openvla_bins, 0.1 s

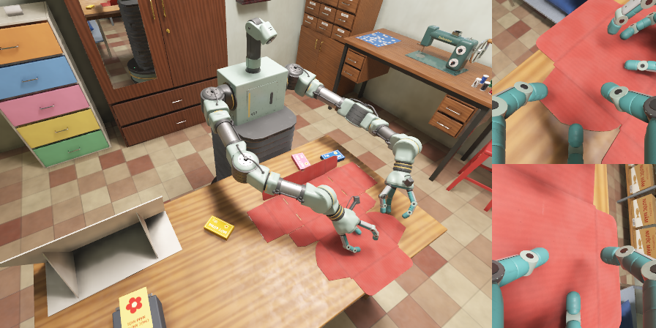R 416 267 927, 71 64 29, 2 40 -92, 64, tips 0 -40 146, 36 21 146, -34 19 146. L 542 175 966, -21 98 3, -93 -19 -31, 60, tips 0 42 147, 35 -20 146, -29 -14 145. Base. Camera 876, 1 -70 -71

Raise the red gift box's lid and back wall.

128 128 128 128 128 128 150 128 128 128 128 128 128 127 129 128 129 131 133 126 128 129 120 128 128 128 128 128 128 128 128 128 128 128 128
